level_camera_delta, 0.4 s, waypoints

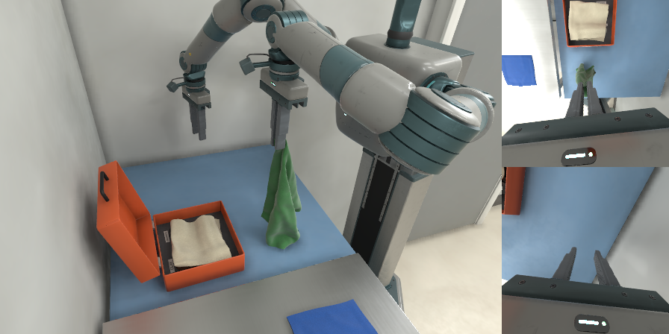R -176 580 1047, 0 100 0, -54 0 84, 44. L 73 408 697, -1 100 2, -44 -2 90, 9. Base. Camera 749, 1 57 82, 100 -2 0

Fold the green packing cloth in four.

R500500500 L504490489499499499498 B500500500
